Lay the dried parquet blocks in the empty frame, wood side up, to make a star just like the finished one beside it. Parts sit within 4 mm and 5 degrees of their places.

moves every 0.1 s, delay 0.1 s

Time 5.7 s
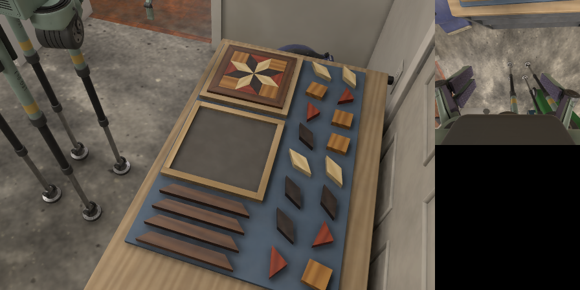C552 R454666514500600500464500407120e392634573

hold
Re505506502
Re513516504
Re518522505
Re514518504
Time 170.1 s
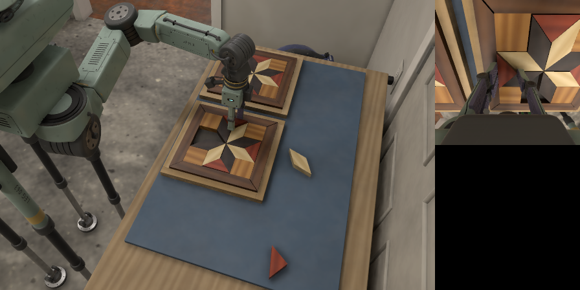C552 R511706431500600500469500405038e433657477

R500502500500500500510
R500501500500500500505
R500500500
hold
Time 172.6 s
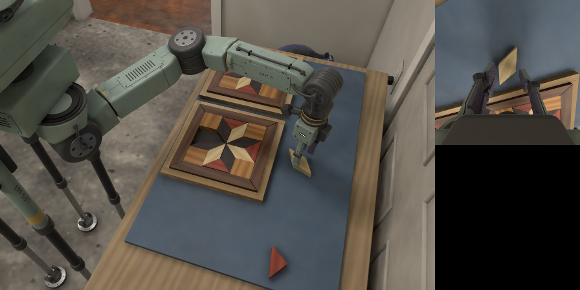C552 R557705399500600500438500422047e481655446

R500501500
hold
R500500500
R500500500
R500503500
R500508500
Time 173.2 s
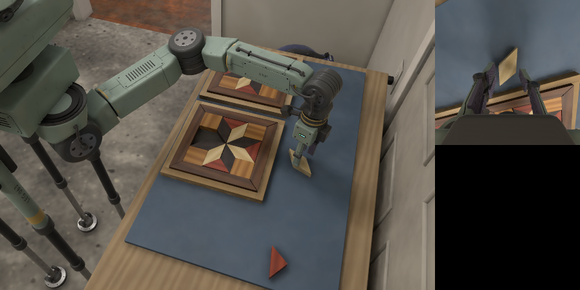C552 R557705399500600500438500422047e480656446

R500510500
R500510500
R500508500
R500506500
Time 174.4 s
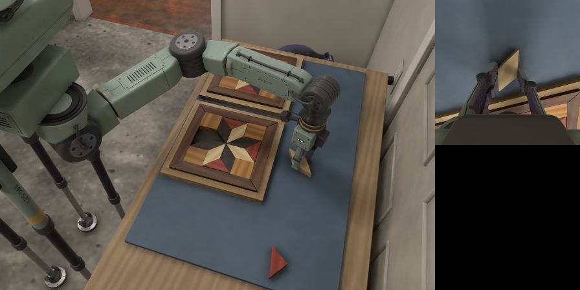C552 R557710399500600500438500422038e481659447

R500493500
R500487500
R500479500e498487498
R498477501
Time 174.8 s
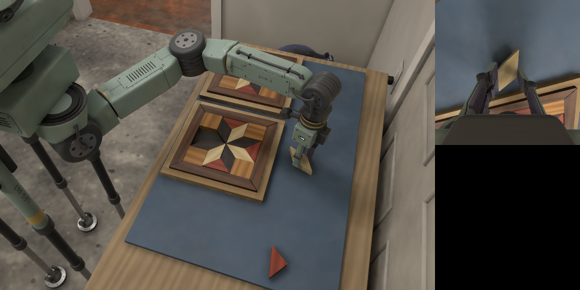C552 R557707399500600500438500422038e481657446

R493479502500499500500
R486485505500498500500
R475492510500496500500
R465497514500494500500e474497527
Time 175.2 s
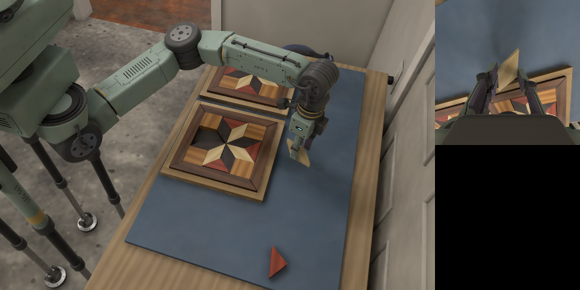C552 R553699401501600500440501420038e478653448

R455500517500492501500e466497532
R449500519499491501500e461498533
R446500520499491501500e457499532
R446500521500491501500e454499530
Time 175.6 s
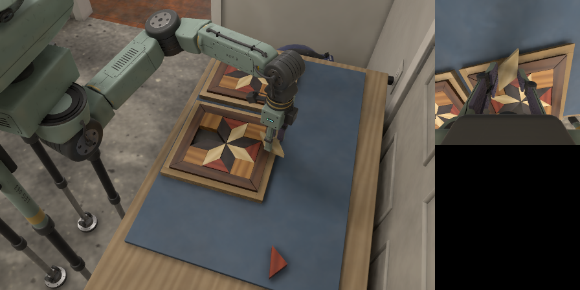C552 R534698408501600500449501414038e465652460

R445500520500491501500e452499527
R445500520500491501500e451501524
R446501520500492502500e450502521
R451503518500492502500e453504517
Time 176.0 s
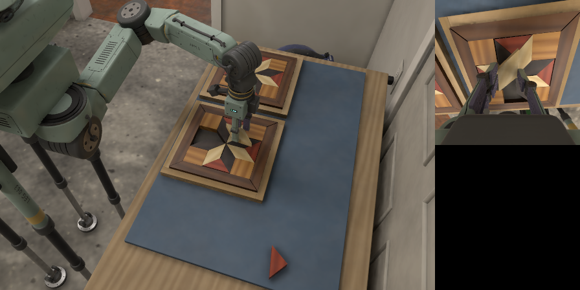C552 R511698416501600500460501408038e444652472

R460505515499493501500e459504512
R471505511499495501500
R482505507500497501500
R491505503
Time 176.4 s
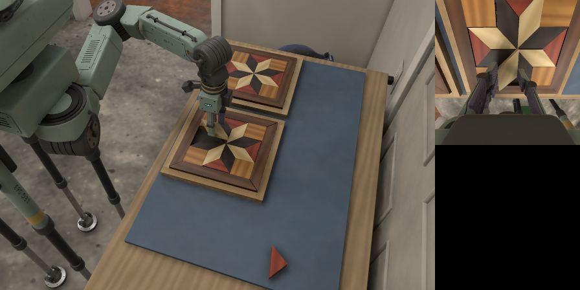C552 R495700422500600500469500405038e427653478

R497504501
R499504500
hold
R500501500
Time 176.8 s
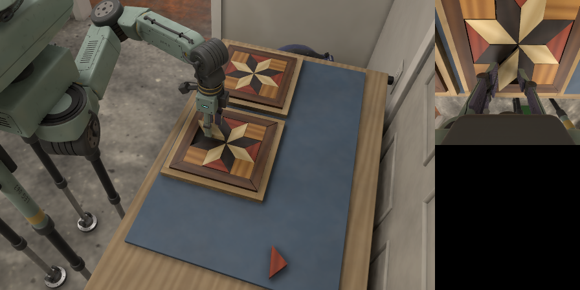C552 R494702422500600500469500405038e425654478

hold
hold
R500500501498500498500
R500501501496500496500
R499502502495500495500
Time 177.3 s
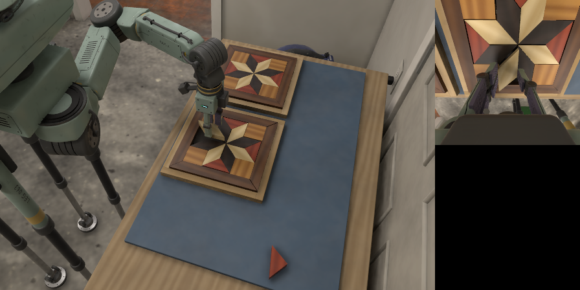C552 R494702422502600499469499405038e424655478

R499503501496500495500
R499503501
hold
R500502501
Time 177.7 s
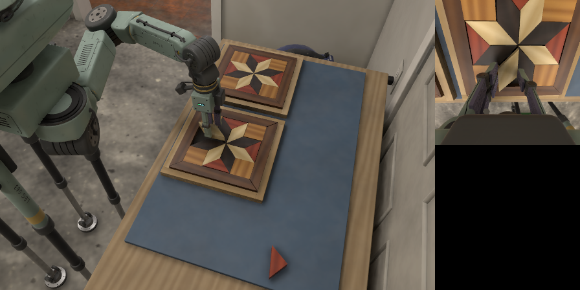C552 R494703423507600494469497405038e419660480

R500502501501500502500
R501503500503500504500
R501504499505500506500
R502505499505500505500
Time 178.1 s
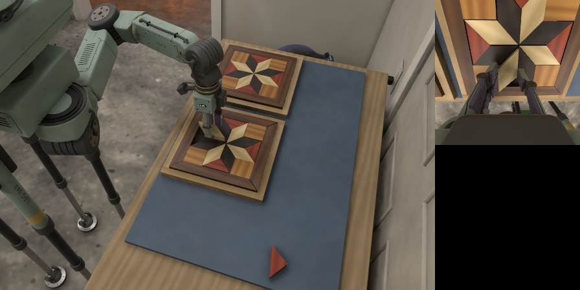C552 R494704423503600497469498405038e421659480

R501506499
R501506499
R501506499
R501505499500500500510
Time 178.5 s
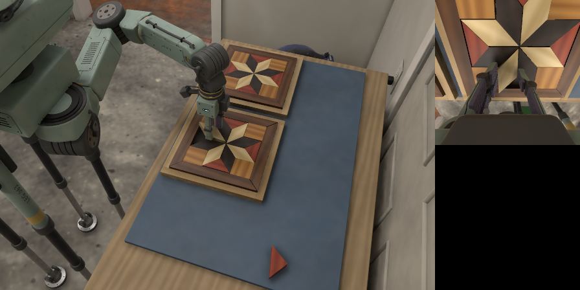C552 R495706422500600500469500405038e425657479

R501503499500500500504
R500500500
hold
hold
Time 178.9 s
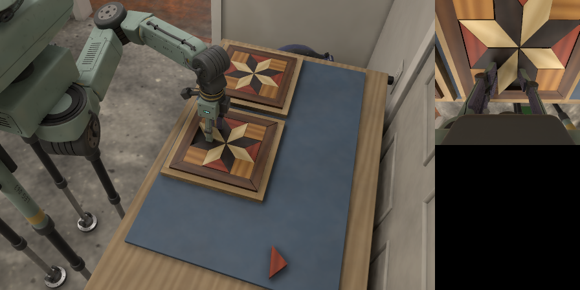C552 R495706422500600501469500405042e426657479

hold
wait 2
R500495500500500500492
R500491500500500500504
R501487497500499500500
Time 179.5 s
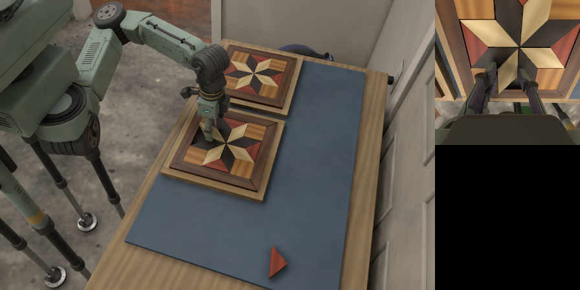C552 R495706422500600500469500405041e426657479

R503486493500497500500
R507490484500492500500
R511495473500486500500
R517499460500479500500e537479485
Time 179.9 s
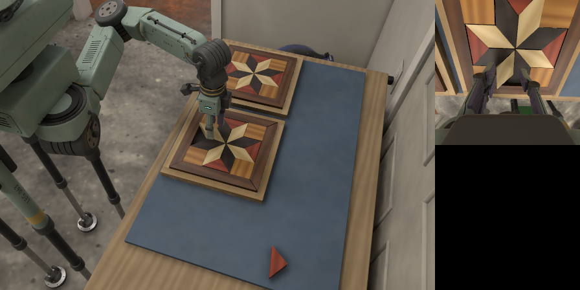C552 R496700419500600500474500403046e429654477

R521500450500474500500e546475478
R524500443500471500500e551475472
R525500439499469499500e553478466
R525500439499468499500e555492464
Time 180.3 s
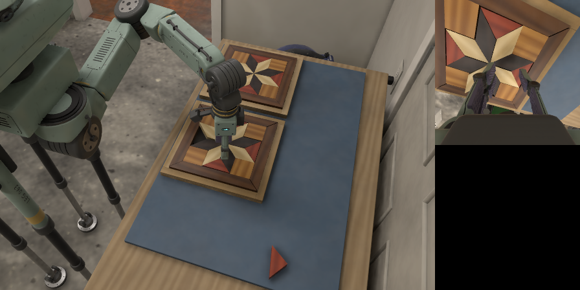C552 R505700399499600501509501400046e448644468

R525500440499468499500e554499460
R525500439499468499500e551502457
R525500440500468499500e548506455
R525500440500469499500e543503451
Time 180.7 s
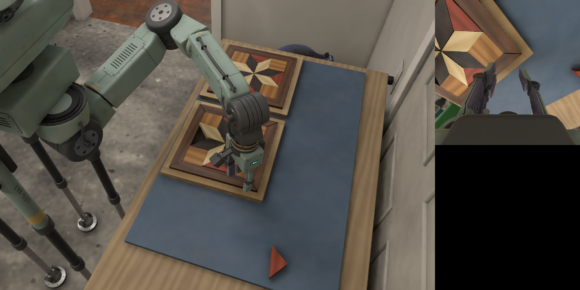C552 R515700374500600501553501415046e470641452

R525501439499469499500e536496447
R525501440499468499500e530493445
R525502442499469499500e526496444
R522505447499472499500e521500449
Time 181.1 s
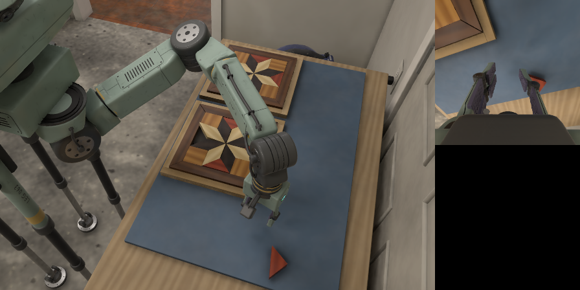C552 R526700348499600501585501447046e487641429

R519508454499476499500e517504454
R514509467500483499500e511504466
R510509479500489499500e506504479
R505507490499494499500
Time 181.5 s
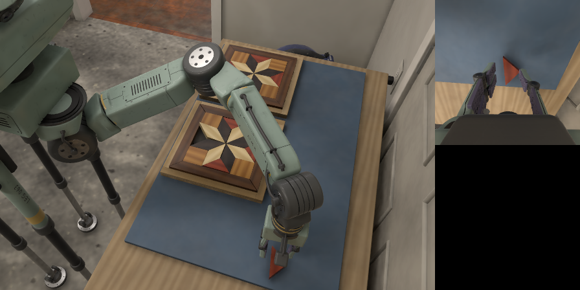C552 R533703329499600501598501478046e494641410

R502505497
hold
hold
hold
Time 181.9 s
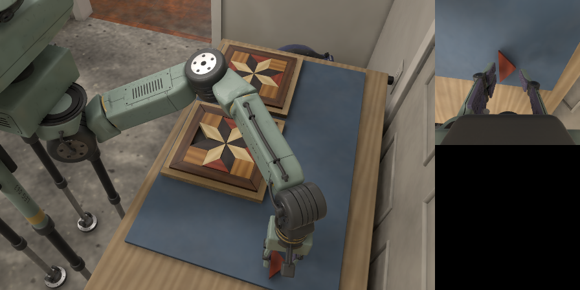C552 R535705327500600500599500484046e495642408

R501504501
R501508501
R500510501
R500509500
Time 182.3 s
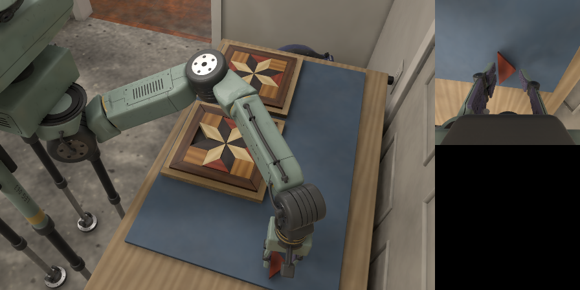C552 R535707327500600500599500484046e495643408

R500508500
R500505500
R500503500
hold
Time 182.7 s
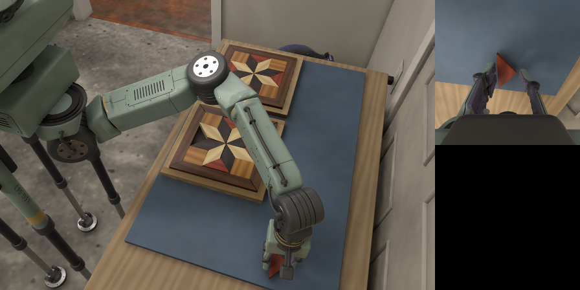C552 R535710327500600500599500484046e495645408

hold
R500500500500500500488
hold
hold
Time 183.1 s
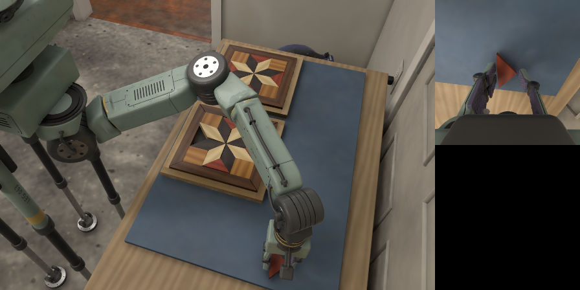C552 R535710327500600500599500484044e496645408

hold
hold
hold
R500493500
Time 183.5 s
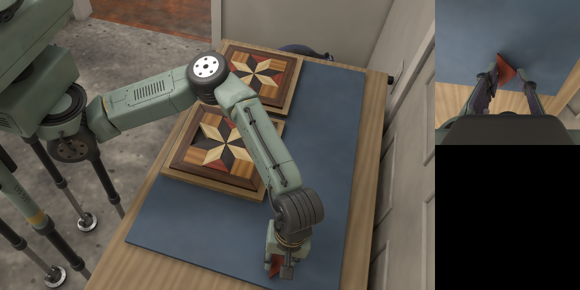C552 R535710327500600500599500484038e496645408

R500487500
R500480501e496488499
R499477502
R496478507
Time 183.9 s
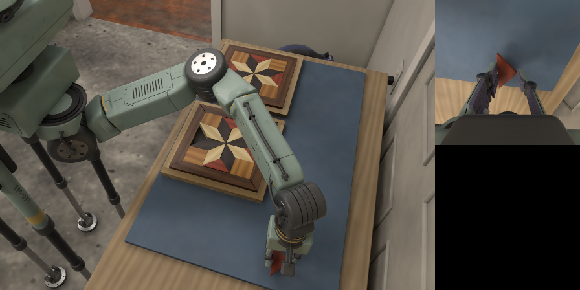C552 R535704327500600500599500483038e495643408

R492485515
R486493527500501500500e493500529
R480498538500502501500e490508542
R475500549500503501500e483507551
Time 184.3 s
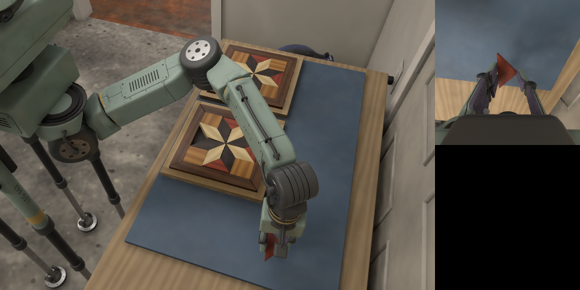C552 R530699335501600500598499483038e492639415

R472500556
R470500558501503501500
R469500560501503501500
R469500560500503501500e459502552
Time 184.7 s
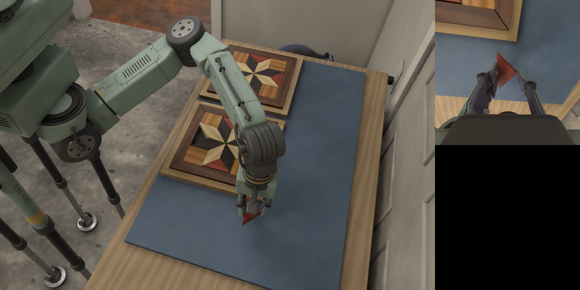C552 R519699358501600500598499479038e482641437

R469500559500503501500e454503550
R469501559501503501500e451506546
R469501559501503501500e448511543
R470500559e443510539
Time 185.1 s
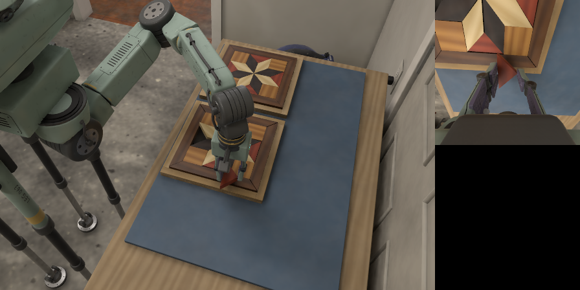C552 R506699383501600500597499475038e463643459

R470500559500502501500e436505534
R471501557501503501500e436506528
R472503553501503501500e441512522
R477504543e452514515
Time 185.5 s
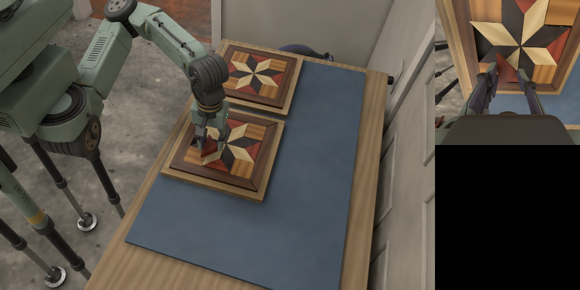C552 R493699407501600500596499471038e437647474

R483505533500502501500e463512509
R490505521e478509505
R495505510
R498505504
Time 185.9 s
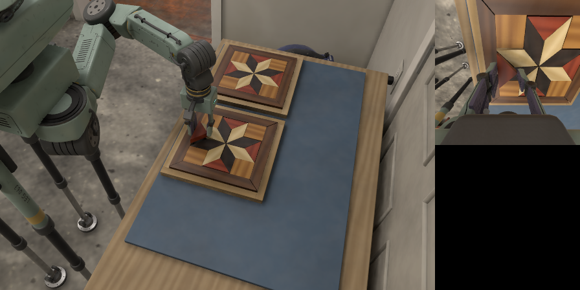C552 R487701419500600499595500469038e420652478

R500504501
hold
hold
R500500500
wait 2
R501501500501500502500
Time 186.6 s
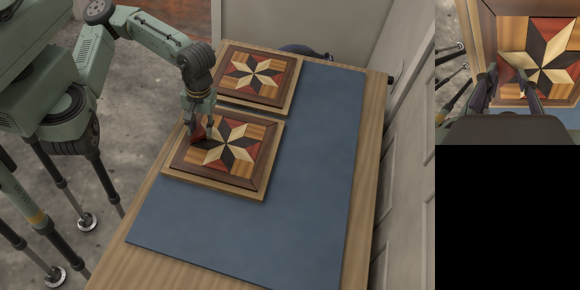C552 R487702419500600500595500469038e420653479

R501502500503500507500
R502503500503500509500
R502504500503500508500
R502504500502500506500
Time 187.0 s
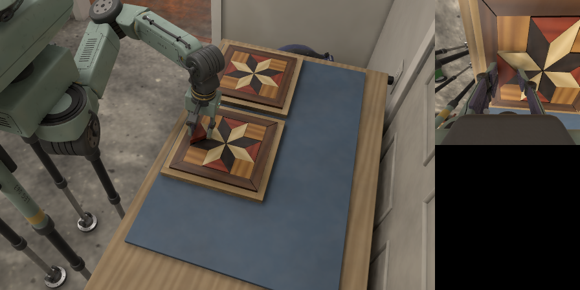C552 R487703419491600503595509469038e425651478

R502503499
hold
R500500500500500498500
R499500500499500495500
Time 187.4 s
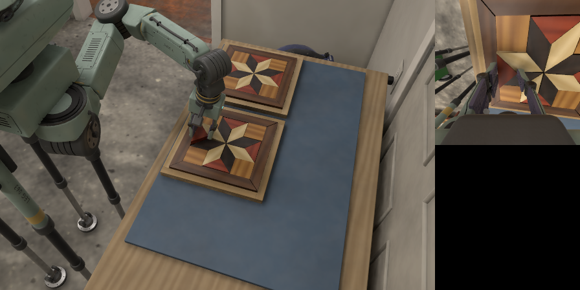C552 R488704419487599504594514470038e429650477

R498502500497500491500
R497503501496500489500
R497503501497500493500
R499503501
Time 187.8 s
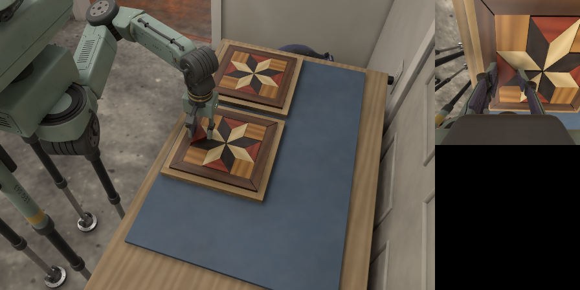C552 R487705419500600501595501469038e421654479

R500505500
R500505500500500500510
R500503500500500500505
hold
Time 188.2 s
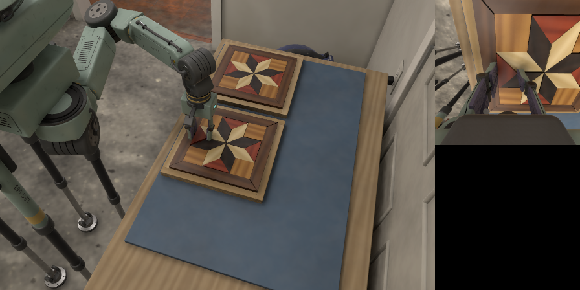C552 R487707419500600500595500469040e420656479

hold
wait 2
R500493500
R500485500500500500540e498491499
R501474500500500500540e500485497
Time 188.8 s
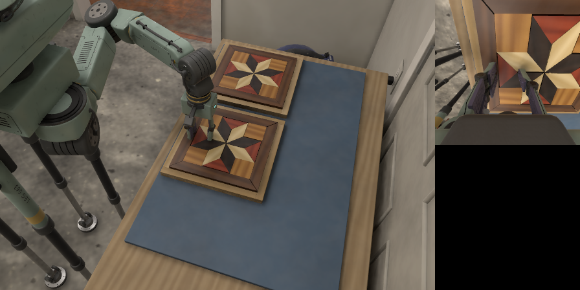C552 R487706419500600500595500469043e420656479

R503466499500500500540e503482496
R510459496500500500540e512478493
R518459493500500500540e520476490
R526460491500500500534e527476488
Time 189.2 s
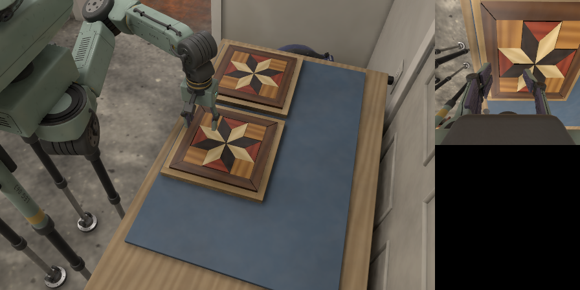C552 R488692419500600500595500469066e422648477

R529465490e530478486
R529474490e529483487
R526485491e524488489
R518493494
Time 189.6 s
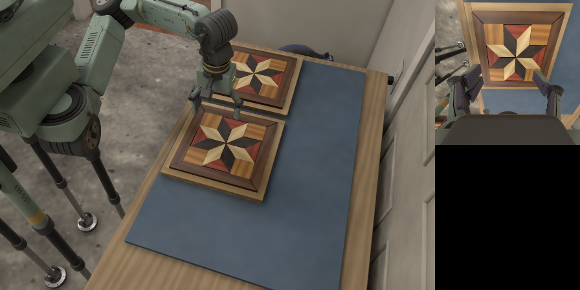C552 R500678415500600500595500469101e433639472

R510498497
hold
hold
hold
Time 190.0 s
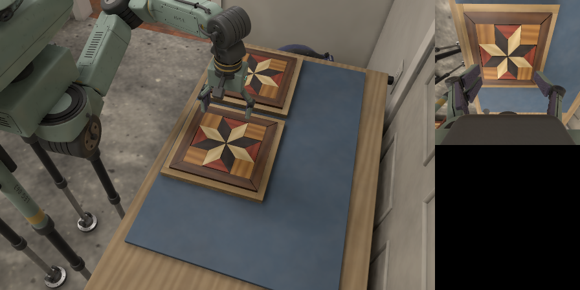C552 R505676413500600500595500469100e438637470

hold
hold
hold
hold
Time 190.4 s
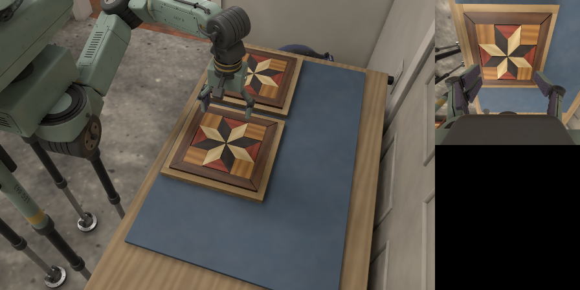C552 R505676413500600500595500469100e438637470

hold
hold
hold
hold
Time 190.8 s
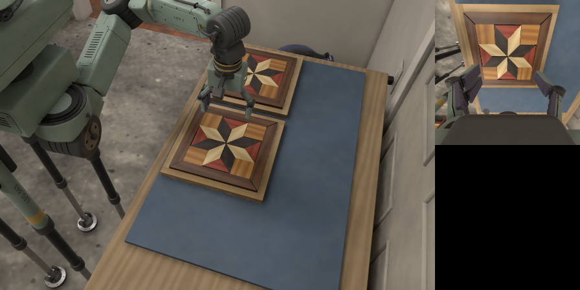C552 R505676413500600500595500469100e438637470

done
